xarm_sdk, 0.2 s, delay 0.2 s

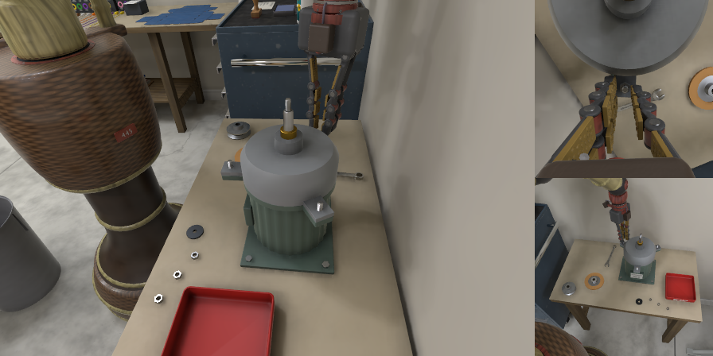R 697 113 918, 0 -9 -100, -100 0 0, 17. Camera 881 -316 1191, -45 60 -66, 83 55 -6
arm.set_servo_cartesian([696.7, 113.1, 918.3, 179.9, -5.2, -90.0])
arm.set_gripper_position(109)

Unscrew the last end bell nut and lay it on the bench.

arm.set_servo_cartesian([695.9, 111.7, 906.5, 179.9, -5.3, -90.0])
